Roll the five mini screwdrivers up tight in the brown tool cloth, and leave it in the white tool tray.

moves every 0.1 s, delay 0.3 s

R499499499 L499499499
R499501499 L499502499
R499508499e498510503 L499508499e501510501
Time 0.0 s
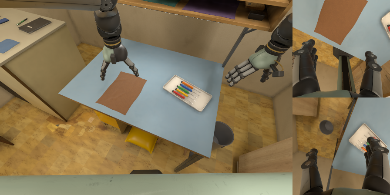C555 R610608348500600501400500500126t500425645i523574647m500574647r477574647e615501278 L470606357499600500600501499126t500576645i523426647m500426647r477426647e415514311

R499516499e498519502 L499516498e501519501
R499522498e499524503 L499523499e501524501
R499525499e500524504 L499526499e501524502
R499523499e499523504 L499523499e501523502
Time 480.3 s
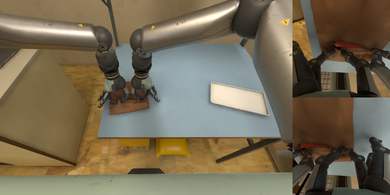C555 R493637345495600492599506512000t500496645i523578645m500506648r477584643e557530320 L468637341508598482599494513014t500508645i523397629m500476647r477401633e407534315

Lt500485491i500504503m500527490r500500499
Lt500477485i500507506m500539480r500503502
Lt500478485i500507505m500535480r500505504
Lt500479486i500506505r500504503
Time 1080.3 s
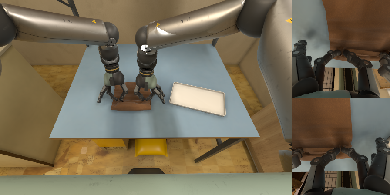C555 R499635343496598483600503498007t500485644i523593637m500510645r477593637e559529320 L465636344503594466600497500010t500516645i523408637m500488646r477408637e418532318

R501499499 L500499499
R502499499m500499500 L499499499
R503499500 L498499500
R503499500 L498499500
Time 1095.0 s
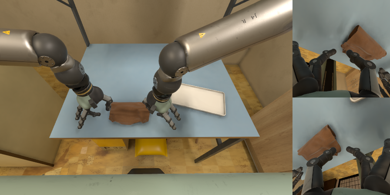C555 R509625320490599513582516446026t500478645i523602629m500521646r477603629e580518314 L452626321514599500584488553026t500523645i523398629m500479647r477397629e380526294

R502503505494516505500 L501501505495483497500
R501504505494516505500 L502503504495483497500
R500503505494516505500 L502503504496484497500e497505499
R500503504494516505500 L501503504497484497500e497504498
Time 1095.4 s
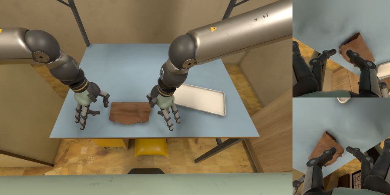C555 R511625323485599508566516426026t500478645i523602629m500521646r477603629e588521312 L451625324519598498568488573026t500523645i523398629m500479647r477397629e376529291

R501503504494516505500 L501502504496483497500e496506498
R501503504494517505500 L501503504496483497500e496506498
R501503504495517505500 L502503505496483497500
R501503505495516505500 L502502505496484497500
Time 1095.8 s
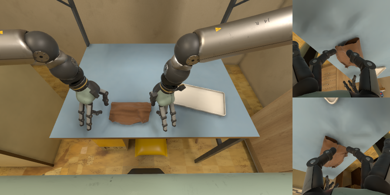C555 R510627325479598503545513411026t500478645i523602629m500521646r477603629e593526312 L451627326525597497547491588026t500523645i523398629m500479647r477397629e375531290

R501503505494516505500 L502502504496484496500
R500503504494516505500e510509497 L502503504496483496500
R500503503495515505500e508509497 L501503503496484497500
R501502502497509503500 L500501501498491498500
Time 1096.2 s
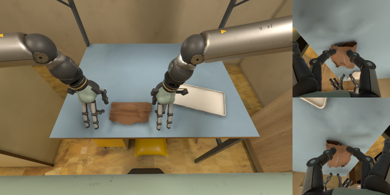C555 R511628328472596501520507402026t500478645i523602629m500521646r477603629e598531311 L452628328530595498522495597026t500523645i523398629m500479647r477397629e373534289

hold
hold
hold
R495499498500500495500 L506501497500500506500
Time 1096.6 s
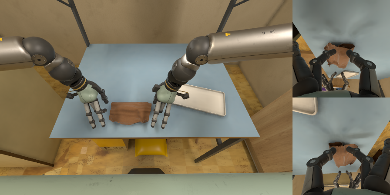C555 R510630329466594500500500400026t500478645i523602629m500521646r477603629e602535309 L452630330534594499502500600026t500523645i523398629m500479647r477397629e371537288

R490500496500500489500 L511502495500499511500
R488502496500500487500 L513503495500500513500
R488503497501500487500 L512504495500500513500
R491503497501500491500 L510504496500500509500
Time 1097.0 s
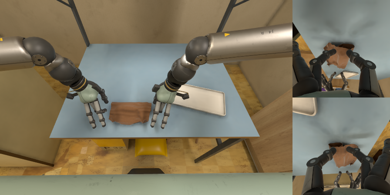C555 R510630329468595500499500400026t500478645i523602629m500521646r477603629e600534311 L453630330532595500501500600026t500523645i523398629m500479647r477397629e373536290

R495504497 L507505496500500504500
R498506498500500499500 L505506497
R498506499 L504506498
R499504499
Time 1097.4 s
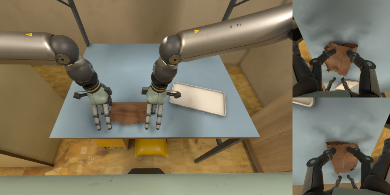C555 R505631328485599500499500400026t500478645i523602629m500521646r477603629e583530317 L458632328515599500501500600026t500523645i523398629m500479647r477397629e385532300

hold
hold
L501499499
hold
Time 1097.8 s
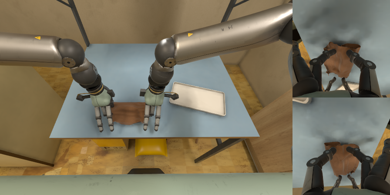C555 R504634328486599500499500400026t500478645i523602629m500521646r477603629e581532318 L459634327514599500501500600026t500523645i523398629m500479647r477397629e386533302

hold
R499501499500504500500 L501502499
R498503499500508500500 L501504499
R498504499500509500500 L501504499500500501500
R499504500500509500500 L502503499
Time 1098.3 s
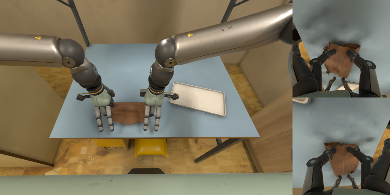C555 R504634328486599500499500400026t500478645i523602629m500521646r477603629e581532318 L459634327514599500501500600026t500523645i523398629m500479647r477397629e386533302

hold
R500500499 L501500499
hold
hold
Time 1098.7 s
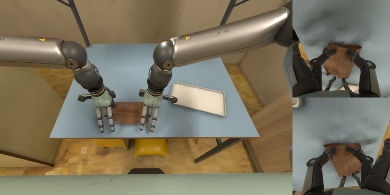C555 R503636328486599502486500401026t500478645i523602629m500521646r477603629e580534318 L459636327513599500501500600026t500523645i523398629m500479647r477397629e387534303

R501502499e499499500 L500502499e501499501
R501504499 L500504499e500500501
R501505499500501500500 L500504499501500499500e500502500
R501505499 L500503499
L500502499
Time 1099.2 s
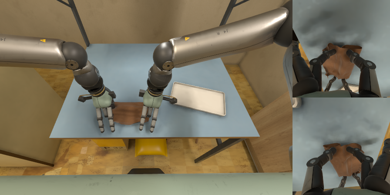C555 R503637328486599502486500401026t500478645i523602629m500521646r477603629e580533319 L459637327513599500501500600026t500523645i523398629m500479647r477397629e387534303

hold
hold
L501499499
hold
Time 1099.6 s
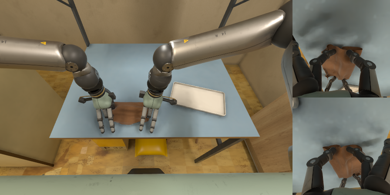C555 R503638328486599502485500401026t500478645i523602629m500521646r477603629e579534319 L459639327514599500501499600026t500523645i523398629m500479647r477397629e387534303

Rt500499501
L501500499
R500501499 L501501499
R500502499 L501501499
R500503499 L501502499
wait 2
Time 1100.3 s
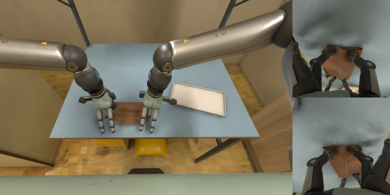C555 R503638328486599502485500401026t500477645i523602629m500521646r477603629e579535319 L459639327514599500501499600026t500523645i523398629m500479647r477397629e387535303

R500502498 L500502499
Lt500500501
hold
hold
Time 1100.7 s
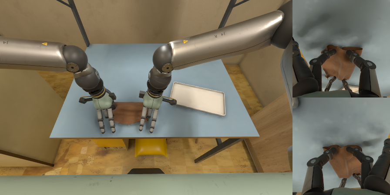C555 R503639328486599503484500401025t500478645i523602629m500521646r477603629e579535319 L459639328514599501501499600026t500522645i523398629m500479647r477397629e387535304

R501502499t500503500m500497500 L501502499499500500500t500498500m500504500
R501502500498499501500t500505500m500496500 L501502500498500500500t500495500m500505500
R501502500497499501500m500496500 L500502500497501500500m500505500
R500502500497500500500t500505500m500496500 L500502501497501500500m500506500
R500502500497500500500t500505500m500496500 L501502500497500500500t500496500m500505500
R500502500496499500500m500496500 L501502500496500500500t500496501m500506500
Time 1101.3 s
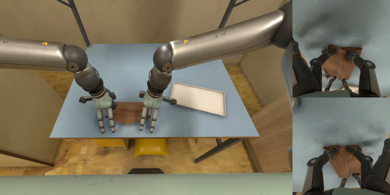C555 R503639329486599502485500401022t500479645i523602629m500519646r477603629e580535319 L459639328514599500501500600022t500521645i523398629m500481647r477397629e387535304

R501502501496499501500t500504500m500495500 L500502501496501500500m500506500
R501503501496499501500t500504500m500495500 L500502501496501501500t500496501m500506500
R501503501t500504500m500495500 L500502500496501501500t500496500m500506499
R501502500497500500500t500503501m500495500 L500503500t500495500m500506499
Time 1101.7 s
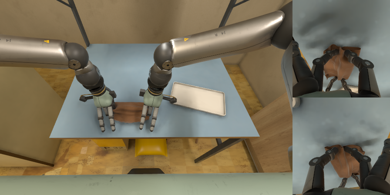C555 R503638330486599498485496401013t500484645i523602629m500515646r477603629e580535319 L459639329515599497501503600012t500517644i523398629m500487647r477397629e388535305

R501503499497500500500t500503501m500495500 L500503500497500500500t500495500m500506499
R501503499497500500500t500503501m500494500 L500502499497500500500t500501500
Rt500499500m500493499 L500502499t500501500m500504499
R500503498m500492499 Lt500490496i500502502m500517492r500502502
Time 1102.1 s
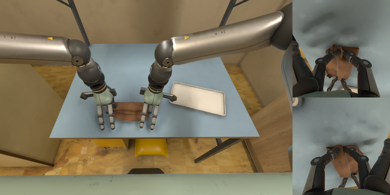C555 R503638331484599495486493401006t500488644i523602629m500511647r477603629e580536319 L459639330514599493502507600003t500513645i523398629m500492647r477397629e390535306

Rt500505498i500500501m500489495r500499501 Lt500480491i500505504m500530482r500506505
R501502498t500516494i500498502m500475486r500496503 Lt500473485i500506505m500539471
Rt500525487i500494505m500464474r500494505 Li500506505r500506505
Rt500527485i500494505m500461471r500494505 Li500506505r500506505
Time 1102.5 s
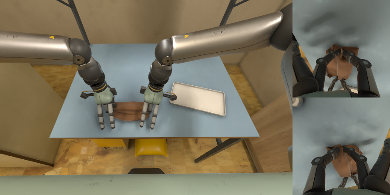C555 R503638331484598493486490401003t500488645i523602629m500509648r477603629e580536319 L459639330514599490502509600001t500512645i523398629m500493647r477398629e390535306

Ri500494505r500494505 Li500507505r500506505
Rt500525486i500494505r500494505 Li500507505r500507505
Ri500493505r500493505 Li500507504
R501500499i500493505r500493504 L500500498i500507504
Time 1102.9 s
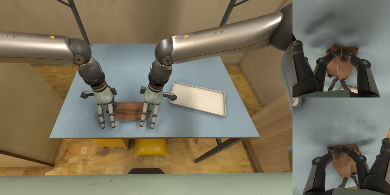C555 R503638331484598492486490401000t500490644i523598633m500507647r477598633e580536319 L459639330514599490502509600000t500511644i523404635m500494647r477404635e390535306

R501498499i500493504r500493504 L500497499i500507504r500503502
R501494500i500493504r500493504 L500494500i500507504m500538472r500503502
R501491501i500493504r500493504 L499492501i500507504
R501490501i500493504r500493504 L499490500
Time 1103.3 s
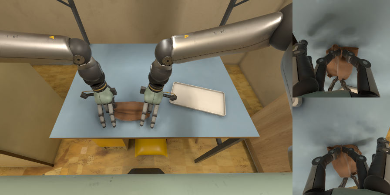C555 R503638331484598492486490401000t500490644i523591638m500507647r477590638e580536319 L459639330514599490502510600000t500511644i523413640m500494647r477411640e390535306

R501490500i500494503r500493503 L499490500i500504502
R501492500 L500492500
R501496500i500497501
Ri500498501r500499501 L501498500
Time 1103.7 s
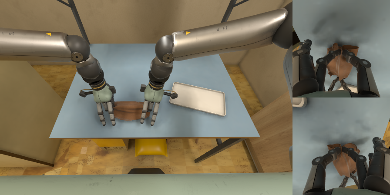C555 R504635331484598492486490402000t500490644i523583643m500507647r477583643e581534318 L459636331514598490502510599000t500511644i523420644m500494647r477414642e390533305

hold
hold
Ri500499500
hold
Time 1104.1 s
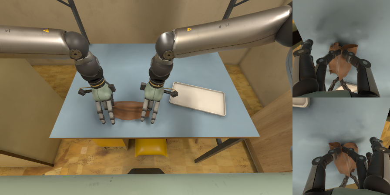C555 R504633332484598492486490402000t500490644i523579645m500507647r477578645e581533318 L459634331514598490502510599000t500511644i523422645m500494647r477414642e390532305

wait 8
R501499499
hold
hold
hold
hold
hold
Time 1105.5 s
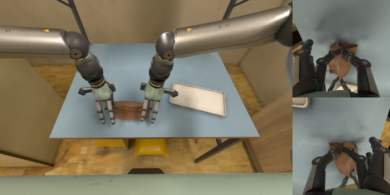C555 R504633332484598492486490402000t500490644i523577645m500507647r477578645e581533318 L459634331514599490502510599000t500511644i523422645m500494647r477414642e390532305

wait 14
L500499499
hold
hold
R502496499 L500496500
R502492500 L499492501
R502491501 L499491501
R502493501 L499492501
R502495500 L499495500
hold
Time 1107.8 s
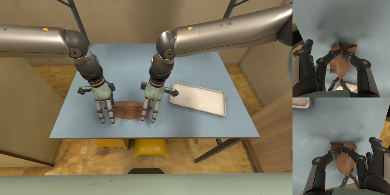C555 R504632332484598492486490402000t500490644i523577645m500507647r477578645e581532318 L459633331514599490502510599000t500511644i523422645m500494647r477414642e390532304

hold
hold
hold
hold
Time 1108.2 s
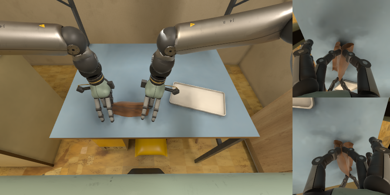C555 R504630332484598492486490402000t500490644i523577645m500507647r477578645e582531317 L458631332514598490502510599000t500511644i523422645m500494647r477414642e389531304

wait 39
R502495501 L499494501501500500500
R502490503501500500500 L499489502
R502487503 L499487502
R502486502 L499486502
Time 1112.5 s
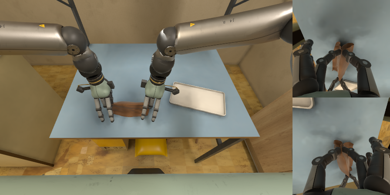C555 R504630332484598492486490402000t500490644i523577645m500507647r477578645e582531317 L458630332514598490502510599000t500511644i523422645m500494647r477414642e389531304

R502485502 L499485502
R502484502 L499484502
R501484501 L500484501
R501486500 L500486500
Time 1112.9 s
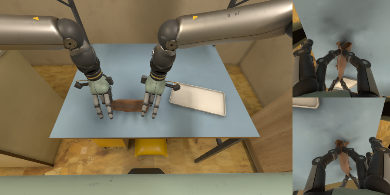C555 R504625334484598493486490401000t500490644i523577645m500507647r477578645e583529317 L458625333514599491502509600000t500511644i523422645m500494647r477414642e389528303

R502491500 L499491499
hold
hold
hold
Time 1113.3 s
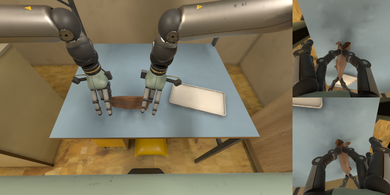C555 R504619335484598493486490401000t500490644i523577645m500507647r477578645e583525315 L458619334514599491502509600000t500511644i523422645m500494647r477414642e389526302

hold
hold
hold
hold
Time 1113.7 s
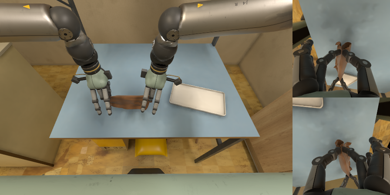C555 R505618335484598493486490401000t500490644i523577645m500507647r477578645e583525315 L458619334514599491502509600000t500511644i523422645m500494647r477414642e389525302

hold
hold
R501496500 L500496502e504495501
R501492502 L500492504
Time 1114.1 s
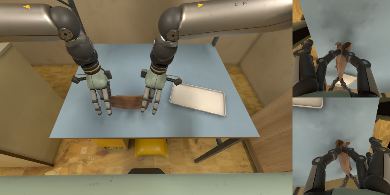C555 R505618335484598493486490401000t500490644i523577645m500507647r477578645e583525315 L458619334514599491502509600000t500511644i523422645m500494647r477414642e389525302

R501490504 L499490504
R501492503e497493499 L499491503
R501495502
L500498500
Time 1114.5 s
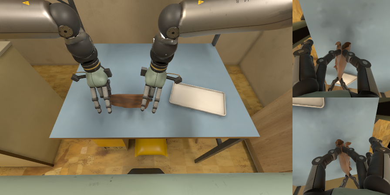C555 R504616336484598493486490401000t500490644i523577645m500507647r477578645e583524315 L458617335514599491502509600000t500511644i523422645m500494647r477414642e390523301

hold
hold
hold
hold
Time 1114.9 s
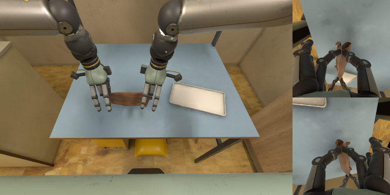C555 R504615337484598493486490401000t500490644i523577645m500507647r477578645e582522315 L458615336514599491502509600000t500511644i523422645m500494647r477414642e390523301

B500498500
B500496500
B500495500
B500494500
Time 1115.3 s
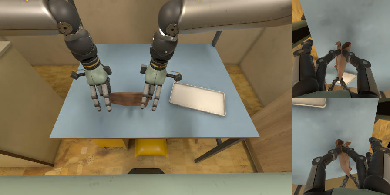C555 R504615337484598493486490401000t500490644i523577645m500507647r477578645e582522315 L458615336514599491502509600000t500511644i523422645m500494647r477414642e390523301

B500493500
B500492500
B500491500
B500490500
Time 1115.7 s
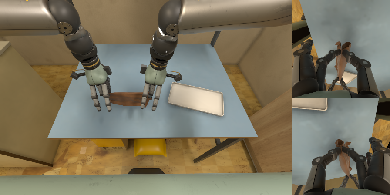C555 R504615337484598493486490401000t500490644i523577645m500507647r477578645e582522315 L458615336514599491502509600000t500511644i523422645m500494647r477414642e390523301

B500489500
B500489500
B500490500
B500491500
